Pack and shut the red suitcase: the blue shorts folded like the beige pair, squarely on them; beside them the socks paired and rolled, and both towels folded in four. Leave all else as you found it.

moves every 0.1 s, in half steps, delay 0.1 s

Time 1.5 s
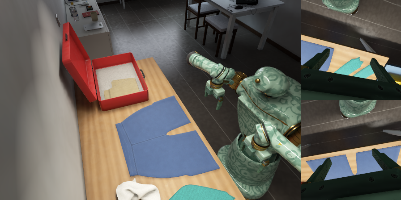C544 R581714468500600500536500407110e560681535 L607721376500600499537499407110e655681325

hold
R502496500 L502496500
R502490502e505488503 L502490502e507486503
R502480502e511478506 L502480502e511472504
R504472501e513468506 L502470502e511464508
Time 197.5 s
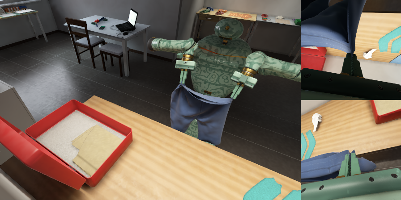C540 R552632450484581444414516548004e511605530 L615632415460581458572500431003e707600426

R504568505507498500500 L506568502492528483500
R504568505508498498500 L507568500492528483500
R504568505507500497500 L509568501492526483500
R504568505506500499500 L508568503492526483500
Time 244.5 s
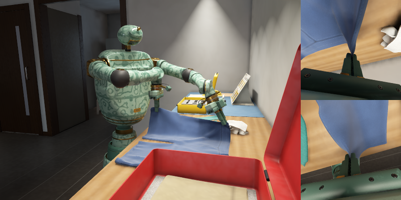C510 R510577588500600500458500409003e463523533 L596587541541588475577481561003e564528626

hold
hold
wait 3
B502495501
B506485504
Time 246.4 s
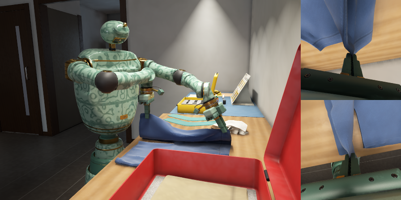C510 R495577548500600501467501405003e454522489 L586587509544588480570481569003e545528591

hold
hold
hold
hold
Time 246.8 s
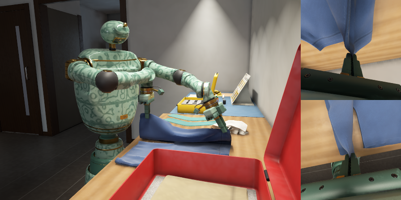C510 R495577548500600500467500405003e454522489 L586587510544588479570481569003e545528591

hold
hold
hold
hold
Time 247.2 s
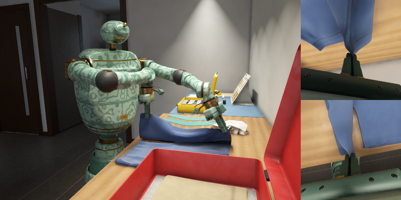C510 R495577549500600500467500406003e454522489 L586587510544588479570481569003e545528591

R499496501 L499496501
R499484499 L499490501497496500500
R497470494500498500500 L500484503496492502500
R496464493 L500482503496490502500
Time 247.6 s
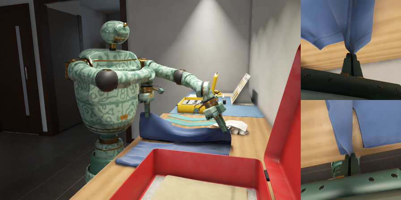C510 R495575548500600500467500405003e454521489 L586586510544587479569482570003e546528591

R494462494 L499482501496490502500
R496462496500498500500 L499482501494490500500
R497462494 L497482503494490500500
R497464494 L497480503496492502500
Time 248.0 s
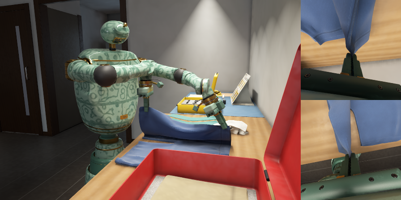C510 R494567547500600500469500405003e453516487 L586582510545587479564485576003e547527592

R497462494500498500500 L499480501496492502500
R496464493 L499482501496490502500
R496464493499498501500 L497482503494490500500
R497462494 L497482503494490500500
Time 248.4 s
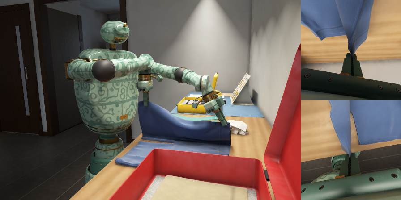C510 R494559545500600500470500405003e452511486 L586578511545587479558488580003e548525593

R496464496500498500500 L500484503496492502500
R497478497 L500488503497494503500
L500494500
hold
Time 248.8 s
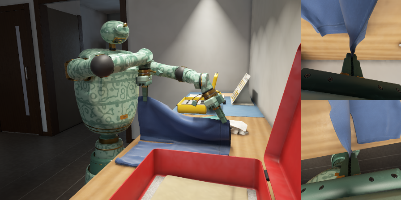C510 R493553544500600500471500404003e451506486 L586576511546587479554491583003e548524594

hold
hold
hold
hold
hold
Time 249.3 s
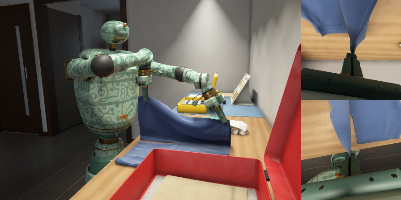C510 R493553544500600500471500404003e451506486 L586576511546587479554491583003e548524593

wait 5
L499498501
hold
hold
R500498503 L500498503 B501499500
R502498507 L502498507 B501497500
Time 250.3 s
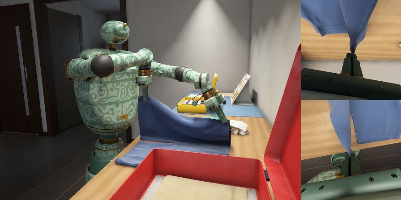C510 R493553545500600500471500404003e451506486 L586576511546587479555491583003e548524593

R502500510 L502500510 B502496500
R502500513 L502500513 B502495500
R505498515 L506498517 B503493499
R505498518 L506498520 B504492499
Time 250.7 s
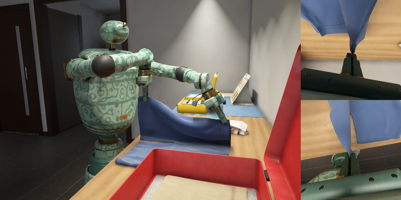C510 R493553545500600500471500404003e452506485 L586576511546587479554491583003e549524594

R506498520 L506498520 B504491499
R508500521 L509500522 B504490499
R506498525 L508498527 B505489500
R508498527 L509498528 B506488499
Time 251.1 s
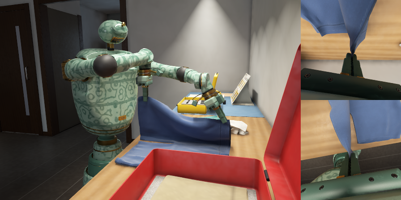C510 R493553545500600500470500405003e454506484 L586576511546586479555491583003e551524594

R511498529500498500500 L511500529500498500500 B506487499
R511500529 L511500529 B506486499
R509498531 L511498532e516494532 B506485499
R509498534 L511498535 B506485499
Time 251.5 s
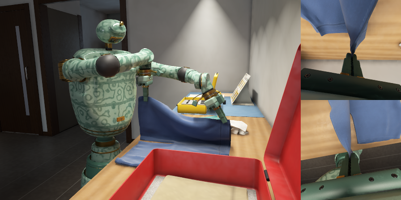C510 R494553545500600500471500404003e457506483 L586576511546586479554491583003e552525594

R509498534 L511498535 B507485499
R512500534 L514498535 B507485499
R512500534 L514500535 B507485499
R509498534 L511500535 B507485498
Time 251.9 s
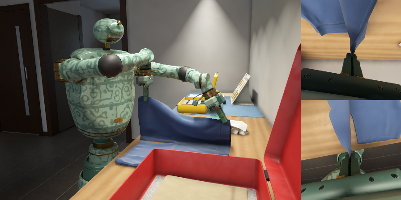C510 R494553545500600500470500404003e459506482 L586576511546586479555491583003e553524595

R511498532 L511498535500498500500 B507485498
R511498532500498500500 L512498534 B507485499
R509498531 L511498532 B506485499
R509498531e518506525 L511500532 B506486499
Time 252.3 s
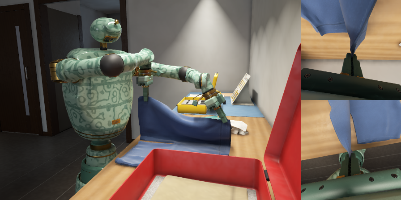C510 R494553545499600500471500404003e461506481 L586576511546586479555491583003e554524594

R508498529 L509498531 B506487499
R511500527 L511498527 B505488499
R509500525 L509498525 B505488499
R505498524 L508498524 B505489499
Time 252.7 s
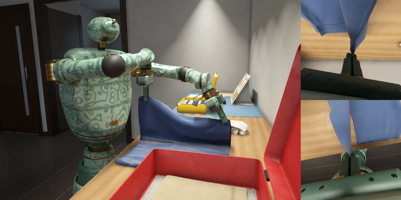C510 R494553545499600500470500404003e463506480 L586576511546587479555491583003e553524594

R506498520 L506498520 B504491499
R506498517 L508500518 B504492500
R505498515 L506498517 B503493500
R503498511500498497500 L505498513 B502494500
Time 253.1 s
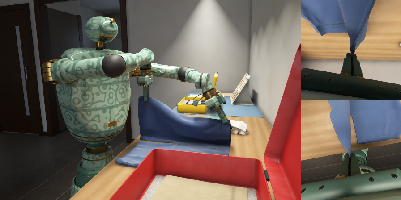C510 R494553545499600500470500404003e463506480 L586576511546587479555491583003e552524594

R502500510 L502498510 B502496499
R500500508500500500500 L502498507499498499500 B502497499
L502500504
hold
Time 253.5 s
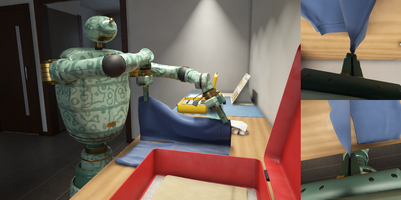C510 R494553544500600500470500404003e463506479 L586576511546586479554491583003e552524594

hold
hold
hold
hold
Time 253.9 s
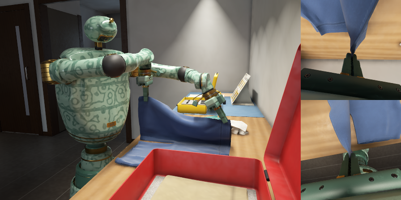C510 R494553545500600500470500404003e463506479 L586576511546586479554491583003e552524594

hold
hold
hold
hold
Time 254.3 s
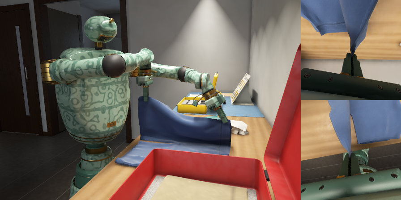C510 R494553545500600500470500404003e463506479 L586576511546586479554491583003e552524594

hold
R494498492504500498500 L496498496496496502500
R490498482507498498500 L493498490493492502500
R488500475508498497500 L491498486490490502500
R488498475508498497500 L493498485490490502500
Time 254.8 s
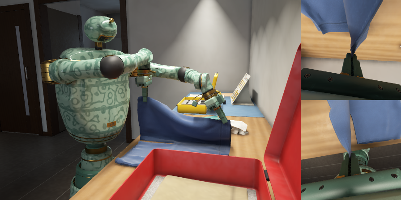C510 R493553542501600503471503404003e462507476 L586576509546586478551494586003e552524593

R488498478508498497500 L493498487490490502500
R488498478510498498500 L493498487490490502500
R488498478510498498500 L493498487490490502500
R488500478508498497500 L493500487492490500500
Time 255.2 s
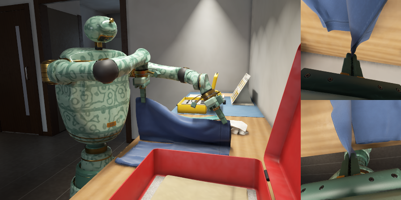C510 R491553537503599510472511404003e457510468 L584576506547585475545502589003e551525592

R490510482504500498500 L493506487494494500500
R493520485 L491510486
R494524486 L493512485
R495524487 L494514483
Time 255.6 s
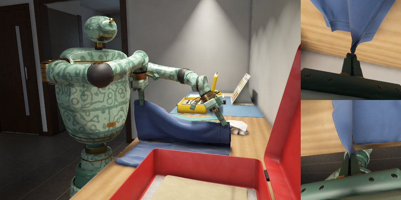C510 R489556533504599513473514405003e453514463 L583577503548584474542505591003e551527590

R493524487 L493514485
R493524487 L493512485
R494524489 L493512485
R494526486 L493512485
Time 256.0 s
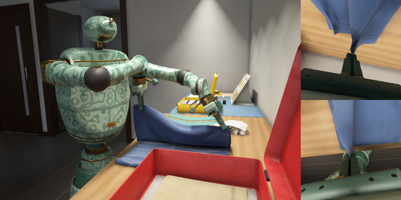C510 R488562530504599513473514405003e451517460 L582580500548584474541504591003e550528586

R492526482504500498500 L493512485500498500500
R490524479507498498500 L493512485503496500500
R488524475507498498500 L491512483504496498500
R489524476507500498500 L494512483
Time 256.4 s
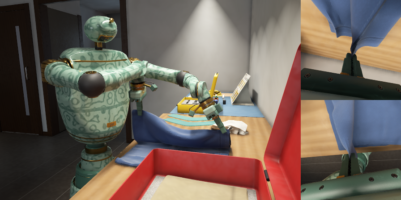C510 R486568525504599516473517405003e446522457 L580584496548584476540503592003e549530582

R489524476506500497500 L494512483503498500500
R489524476506500497500 L493512485504496498500
R489524476508500497500 L493512485
R488524478508498497500 L493512485503496497500
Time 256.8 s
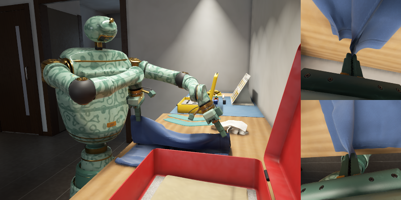C510 R485573520506598521474522406003e439527451 L579586492549584479538500592003e546531576

R489524476507498498500 L493512485504496498500
R489524476507500498500 L493512485
R489524476507500498500 L491512483503498500500
R489524476506500497500 L493512485504496498500
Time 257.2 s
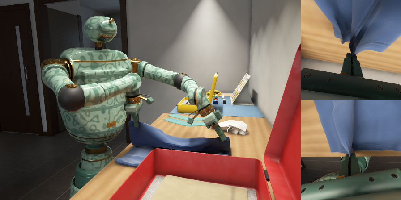C510 R482579514507596526475527407003e431532447 L578589489550585482536498593003e544533570

R488526475506500497500 L494512483504496498500
R491524475508500497500 L492512482
R489524476508498497500 L491510483503498497500
R489524476506498497500 L493510485504496498500
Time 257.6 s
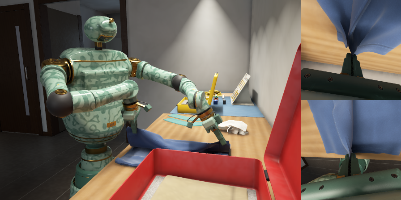C510 R480584509509595531476533409003e422536444 L576592485551585486534495594003e540534564

R489524476506500497500 L494512483504496498500
R491524475507500498500 L494512483
R491524475507500498500 L493512485503498497500
R489524476507500498500 L493512485504496498500
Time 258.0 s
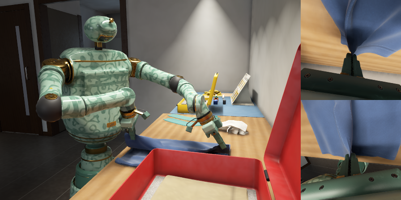C510 R479590503510593536477537410003e414539442 L575595482553584489532492594003e536535558

R489524476507500496500 L493512485504496498500
R491524475507500496500 L493512485
R489524476507498498500 L493512485504498498500
R489524476507498498500 L493512485504496498500
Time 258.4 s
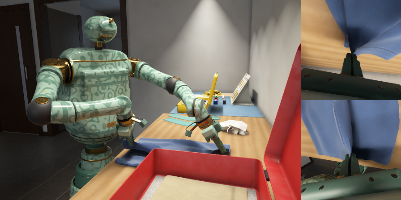C510 R477595498512591541478542412003e407541441 L574598478553584493530489595003e531536552

R489524473507500498500 L492512482504496498500
R491522478506500497500 L493510485
R494514486 L494506492501498499500
hold
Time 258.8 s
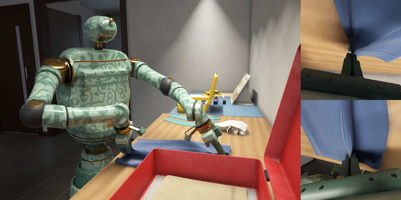C510 R475600493513588545479547414003e401543441 L573601475554584497528486595003e523536544

L500498500
hold
hold
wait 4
R499504499 L499502499
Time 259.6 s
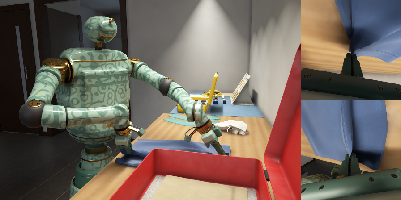C510 R475601493513589545479546414003e401543441 L573601475554584497527486595003e521536543

R497508494 L497504497
R496508493 L497506494
R496508493 L497506494
R497508494 L496506496
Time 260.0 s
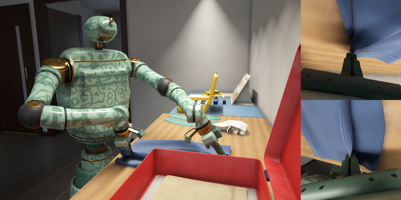C510 R474602491513589545479546414003e400544441 L572602474554584497527486595003e519536541

R498508493500500500515 L497506497500500500515
R498506493497500500505 L498502496500500500505
R496504493493500502508 L498500496500500500495
R497500494492500503500
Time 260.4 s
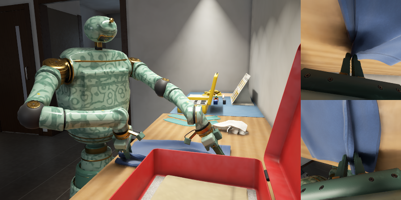C510 R474604490513589544479545413007e399544442 L572603473554584497527486595006e515536539

R498500496492500503506 L499498499500500500507
R497500497492500503500
R497500494490500502507 L499498499500500500507
R497500494490500502500
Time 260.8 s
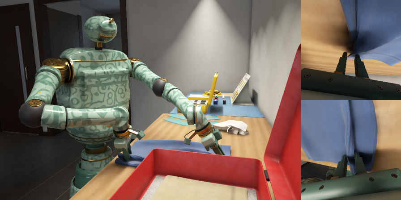C510 R473604489511592538478539411028e401543441 L572603472554584497527486595028e513536537

R496502493489500503500 L499498499499500499500
R494502486487500505500 L497498494497500500500
R491502478483500506500 L496496493496500502500
R488502472480500506500 L494492489496500502500
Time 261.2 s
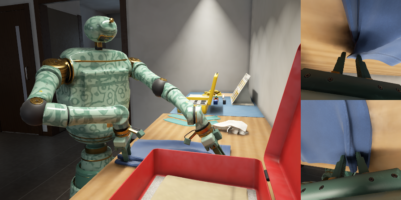C510 R472605486508595529477530407028e402541441 L571603471554584496527487595028e512536537

R489500473479500505500 L495492490496500502500
R489500473479500505500 L495494490496500502500
R488502472479500508500 L497494492494500500500
R488502472479500508500 L495494490
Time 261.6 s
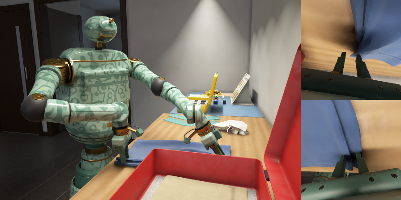C510 R470605480505599514476515404028e404538440 L571602469553585493527491596028e511535536

R491496475480498506500 L497492492496500502500
R493482485 L489480497
R498468496496500502500 L485470507
R503462503 L486464515
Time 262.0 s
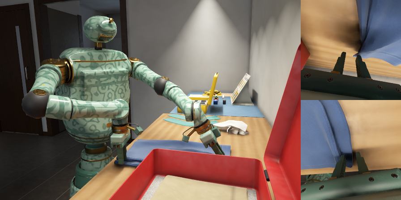C510 R468603475501600504476504403028e406534439 L569599468553585491527493596028e515535538

R502452504 L482456516
R497442503 L475448518
R500436503 L474442519
R502436504500500500503 L474440522501500501503
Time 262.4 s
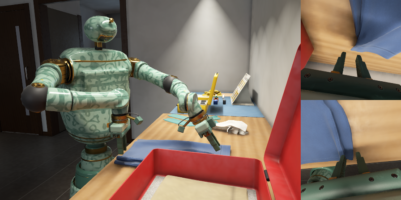C510 R468592476501600503476504403028e406529437 L564589471553584491528493596028e527534547

R510450504500492500500 L475454526503508503500e535480530
R520466502499480501504 L478470532507520504503e538486539
R528478502499474501500 L480478536510528507500
R528480502500472500503 L480482536512530508504
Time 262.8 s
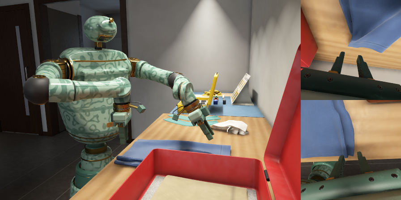C510 R471582477501600503485503401035e409523437 L559580477550586488537491592034e534530554

R528480502499472499500 L480482536512530508500
R527480501499472499504 L478482537513530507503
R527480501500472500500 L478482537511530505500
R530480501500472500504 L478482537510530507504
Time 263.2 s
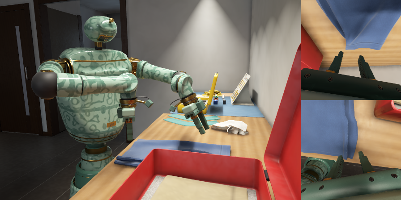C510 R478578477500600503506503400042e415519438 L555576484543589485557487581041e541529563

R530480501499472499500 L478482537512530508500
R528478502499472499503 L480480539512530508504
R527478501499472499500 L480480539510530507500
R527480501500474500504 L480482536510530507503
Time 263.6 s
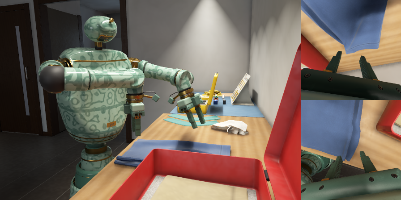C510 R484574477500600502527502404049e421514440 L551572492534592482574485565049e545527571

R528480502500474500500 L480482536513532507500
R528480502499472499503 L478482537513530507504
R528480502499472499500 L477480539510530507500
R528480502499472499504 L477480539510530507503
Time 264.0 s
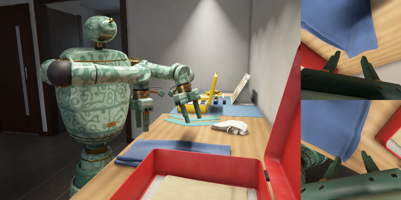C510 R490570478500600502547502412056e426510442 L546569499526595483588484546056e548525577

R528478499499472499500 L480482539512530508500
R528478499500474500503 L480482539512530508504
R527480501500474500500 L480480539510530507500
R528480502499472499504 L478480537511530505503
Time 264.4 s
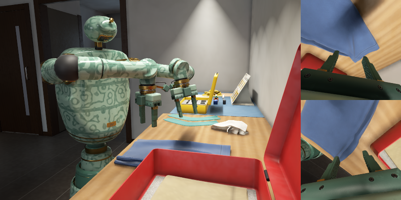C510 R496565478499600502564502423063e431506445 L542565507517597485596487524063e550523584

R528480502499472499500 L480482539511532505500
R527480501499472499503 L477482539512532508504
R528480502499472499500 L478482540512530508500
R530478501499472499504 L480480539510530507503
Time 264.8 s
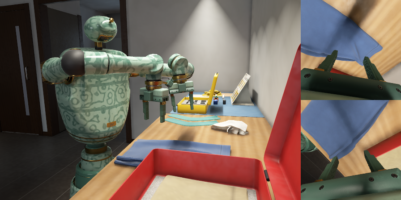C510 R503561478499600501579501438070e436503448 L537561515509599490600491500070e552520589

R527478501500474500500 L480480539511530505500
R527480501500474500503 L480480539511530505504
R528480499499472499500 L478482540512530508500
R528480502499472499500 L480480539512530508500
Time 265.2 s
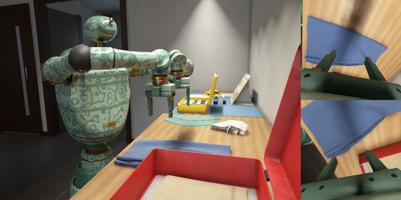C510 R509557478499600500590501456077e441499452 L533557523503600496597496478077e552516593

R520484502499480499500 L487486529509520505500
L493494513504508501500
hold
hold
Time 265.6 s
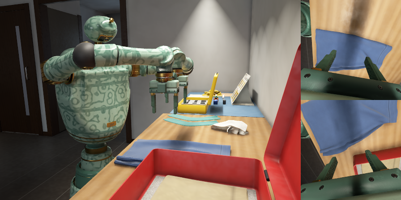C510 R512554478500600500594500466077e444497455 L530554528500600500594500466077e553514595

R496528496500490500500 L497528503
R493558490500480500500 L497558506499500499503e497548509
R491570486500478500500 L497570506498500496500e496558510
R490568485500478500500 L496568507498500496496
